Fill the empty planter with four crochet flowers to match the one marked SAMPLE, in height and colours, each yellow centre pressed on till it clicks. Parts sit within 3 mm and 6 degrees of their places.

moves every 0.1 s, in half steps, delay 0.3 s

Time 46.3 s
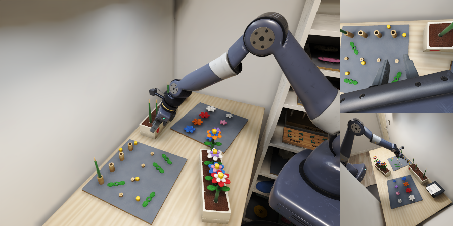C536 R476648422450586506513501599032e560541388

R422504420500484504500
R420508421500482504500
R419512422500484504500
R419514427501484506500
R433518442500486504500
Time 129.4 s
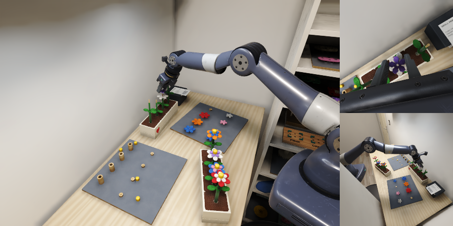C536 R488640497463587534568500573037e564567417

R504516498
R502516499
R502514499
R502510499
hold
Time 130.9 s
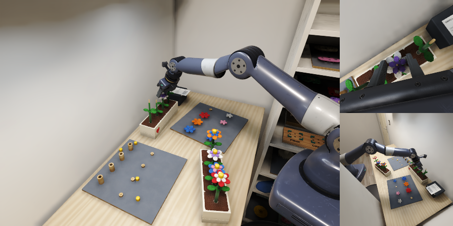C536 R489646497464587534569500573045e564568417

R582538427494522496500
R580548431493522495500
R575556431493522495500
R574562434493522495500
R571568437493522495500
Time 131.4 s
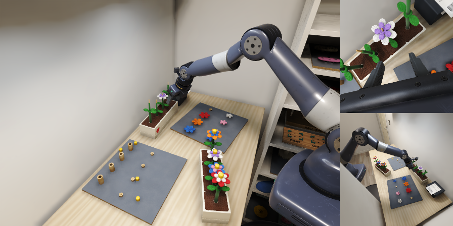C536 R507652481472589536579501561065e570549410

R567570442493520495500
R551564454494516496500
R536552469495514498500
R519534484
R508518494499504498500
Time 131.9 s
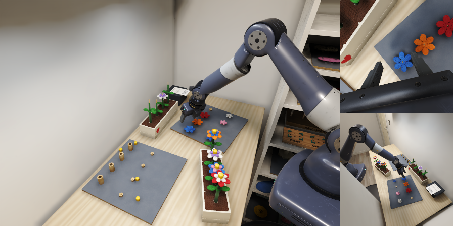C536 R525670465483592535589500545065e570548408

R504506498
hold
R502498499
hold
R502502499
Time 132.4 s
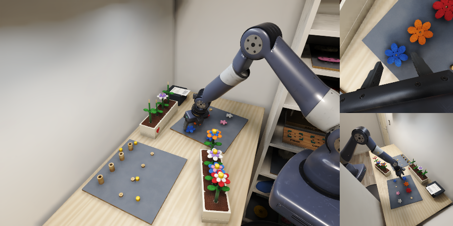C536 R527675463485593534591500541065e568550409

R502520499500502500500
R502536499500506500496
R501538497
R500526500501502502497
R502514499
R502508499
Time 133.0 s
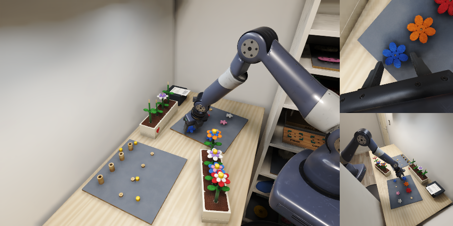C536 R527682463486593535592500538061e566555411

hold
R502502499498500501496
hold
R502502499500500500496
hold
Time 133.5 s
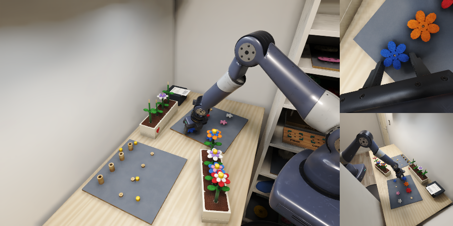C536 R527684463486593535593500538056e565557411

R500502500500498500496
R500502500498500501505
hold
R502502499
hold
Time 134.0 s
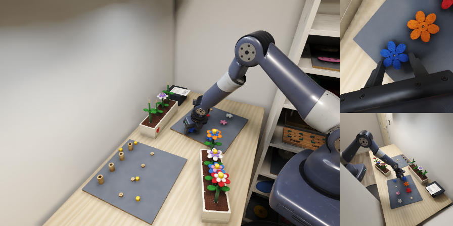C536 R527684463486593535592500538054e565557411

R502496499500498500490
R497472499
R490442503
R470418508500496500500
R450408516500492500500
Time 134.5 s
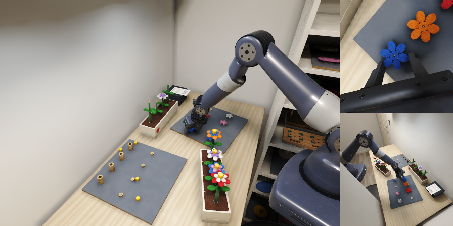C536 R527682463486593534592500539054e566555411

R438410520500490500500
R431416523500490500500
R426418526500490500500
R422422528500490500500
R420428531501490502500
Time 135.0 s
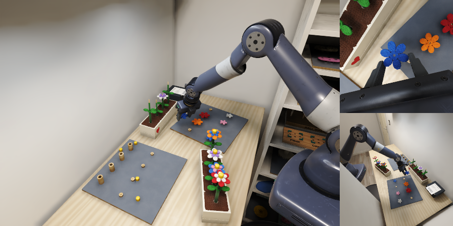C536 R513659468483593533589500545054e567547405

R419434534501490502500
R429454533500492500500
R442472531500492500500
R465490524
R487500513
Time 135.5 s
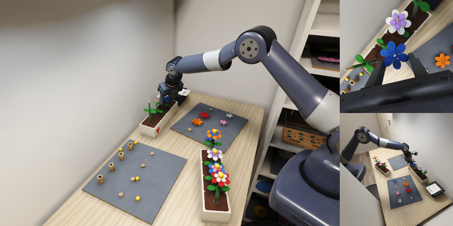C536 R491641476481593531585500553054e562555406

R498502505
hold
hold
hold
R492504493
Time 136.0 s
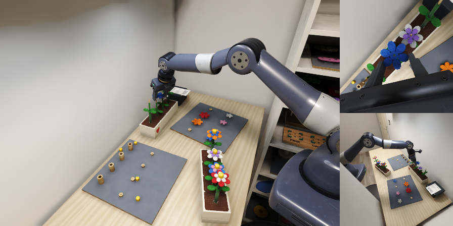C536 R486641480480593531584500554054e559561408

R484508486501498502500
R487510488
R498508496
R503514501
R502518499
R502522499
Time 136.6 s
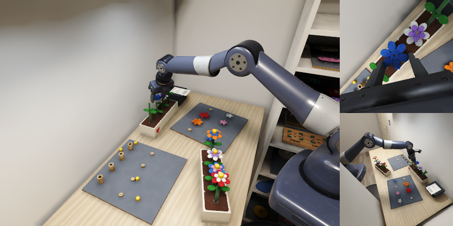C536 R484643478479593531583500555054e558563407

R504522498
R504518498
R502512499
R502508499
hold
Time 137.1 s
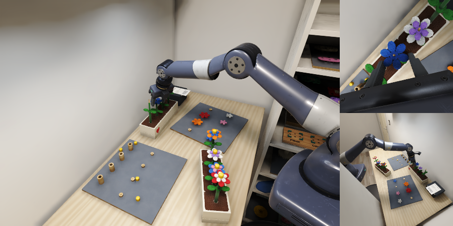C536 R484649478479593531583501555054e557565408

hold
R503498501500500500510
R503498501500500500508
hold
hold
R504494496500502500500
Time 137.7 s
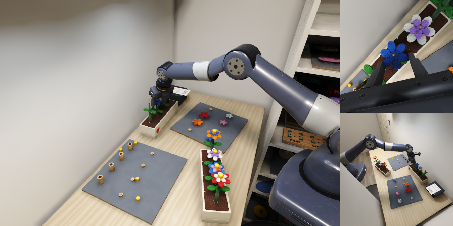C536 R484650478479593531583500555061e557566408

R518474482500506500500
R538454468502512499500
R567452460503524501500
R591468459502532499485
R607488469500536500500
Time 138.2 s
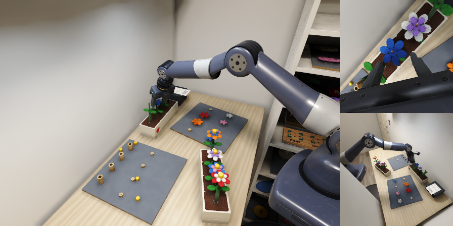C536 R488645474481593533586500551062e559558405

R614508481500538500500
R617524493502540499500
R612534500502538499500
R608540506502538499500
R607544509502538499500
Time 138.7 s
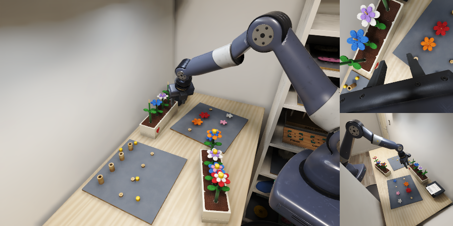C536 R515644467493592539598499520047e570539399

R607548513502538499500
R605550517503538501500
R602552520503538501500
R600554521502538499500
R599556524502538499500
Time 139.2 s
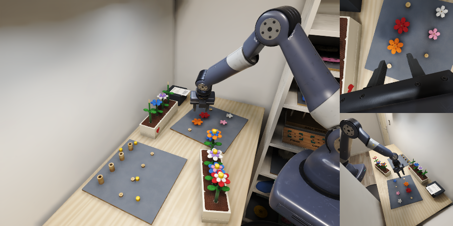C536 R544657471507591541599499484047e576539405

R595554529502536499500
R586550533502534499500
R570540532502528499500
R542522521502518499500
R519508511502508499500
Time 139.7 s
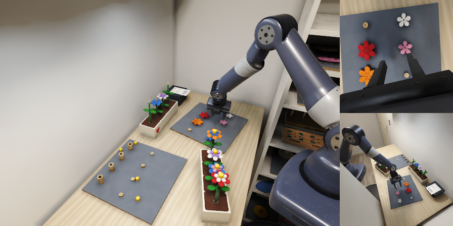C536 R569672478521590537588500452047e581547417

R506500504
hold
R502498499
hold
R502502499501502502500
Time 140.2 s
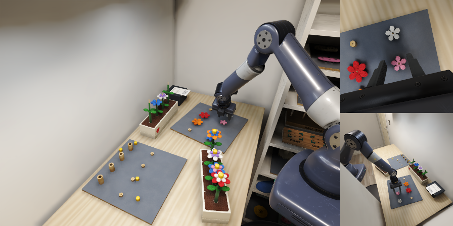C536 R575675482525590536583500444047e583551421

R504516498501508502500
R505530497500512500495
R504530498
R502520499
R502508499
R502502499
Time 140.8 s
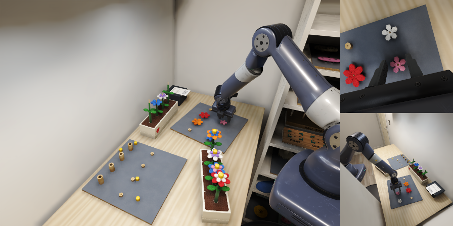C536 R576680481527590535580500440042e582555423

hold
hold
R500498500500500500496
hold
R501498497500500500496
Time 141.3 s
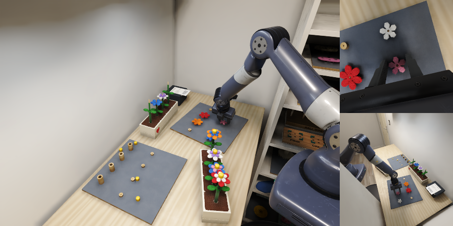C536 R576681481526590535580500440042e582556423

hold
R502498499500500500496
R502500499500500500505
R502500499
hold
hold
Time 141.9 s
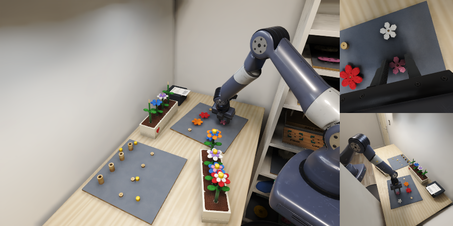C536 R576681481527590535580500440037e582556423

R497468499500498500490
R488436499500492500500
R467422496501480502500
R445428496500468500500
R429438497500462500500
R420444497500460500500
R415450496500460500500
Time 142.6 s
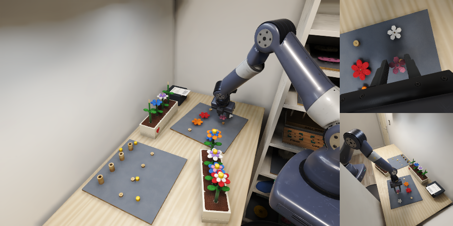C536 R571669481522590538586500448037e582546417

R415456496500462500500
R412460495500462500500
R411462496501460502500
R411466496501460502500
R411468496501462502500
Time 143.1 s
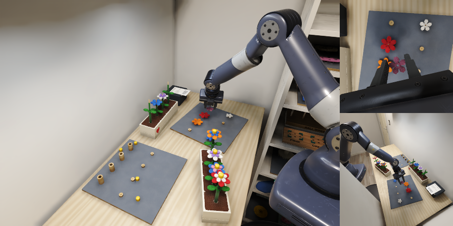C536 R548655480508590543598499482037e578541409

R409470497500462500500
R407470497500460500500
R409472497500460500500
R410474498501462502500
R408476499501462502500
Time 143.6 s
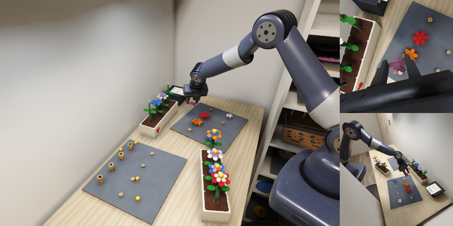C536 R523647480492590543598500519037e573542405

R409478501500462500500
R407478502500460500500
R411482505501462502500
R420486509501466502500
R436492510501472502500
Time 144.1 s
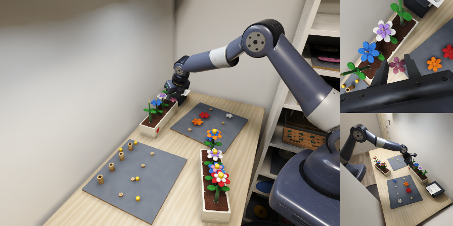C536 R497641480477590537585500553037e565551406

R460496509501482502500
R483498506500492500500
hold
hold
R504498500501500502500
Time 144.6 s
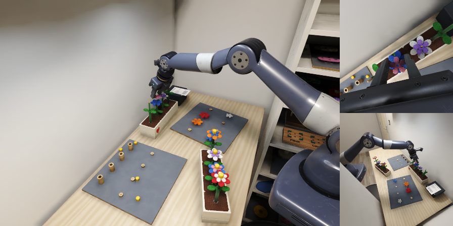C536 R480639482468590530569500572037e559563409

R503498501
hold
R502500499
R503510501
R503520501
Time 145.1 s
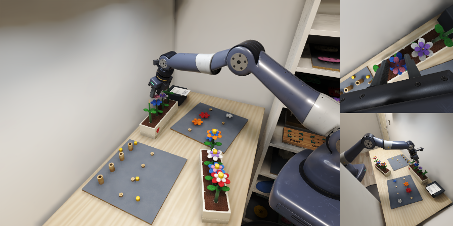C536 R480639482468590530569500573037e559563409

R501522502
R503518501
R502516499
R504516498
R502514499
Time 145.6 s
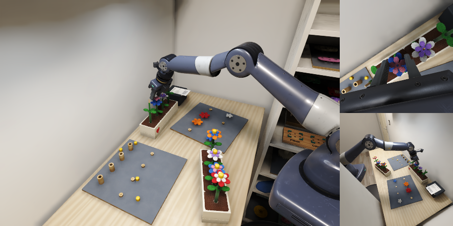C536 R480643482468590530569500573037e559566410

R502508499
R502504499
hold
hold
R502498499500500500510
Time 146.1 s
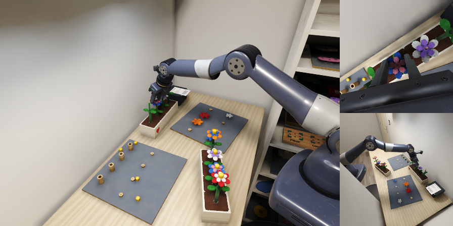C536 R480647482468590530569500573037e558567411

R502498499500500500508
hold
hold
R504494500500498500500
R517472503500496500500
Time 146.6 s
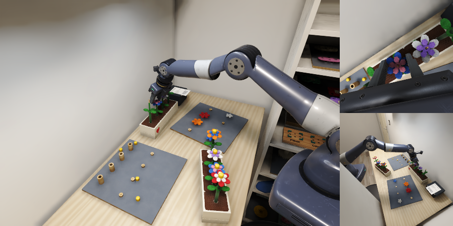C536 R480647482468590530569500573045e558567411

R534450505500492500500
R566460512499486498500
R596488517498480496520
R608514520498476496500
R610526519499476498500
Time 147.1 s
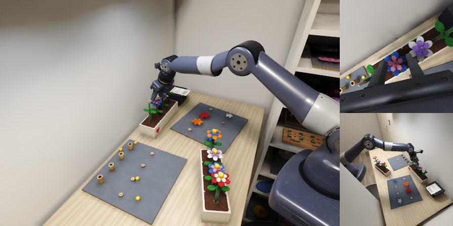C536 R484640483467590529565500576045e564559411

R605536517499476498500
R606542519500476496500
R603548518500476496500
R601550519498476496500
R598552518498476496500
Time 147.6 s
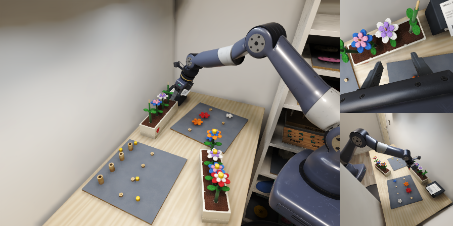C536 R512646488463591520547500588065e578551417

R598556516498476496500
R593558516498476496500
R589564518498476496500
R573564517499478498500
R551556512501482497500
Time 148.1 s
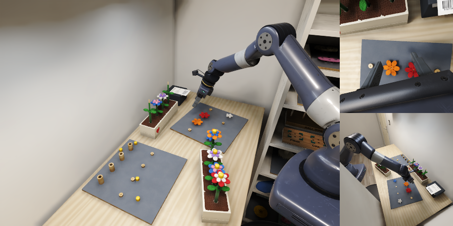C536 R539661493462592510527500596065e590556427

R526538507501488497500
R506516504
R499504498
hold
hold
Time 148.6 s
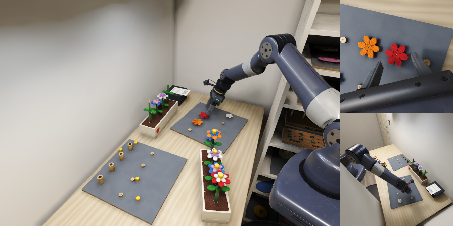C536 R553675497463593504511500599065e595565434

hold
R501520497
R501538497500502500496
R501540497
R501528497501500502496
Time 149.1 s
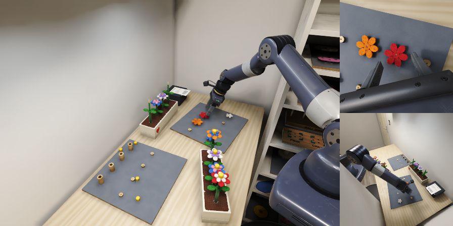C536 R553677497463593504511500599065e595566434

R501516497
R502506499500500500500
R500502500
R501502502502500499496
hold
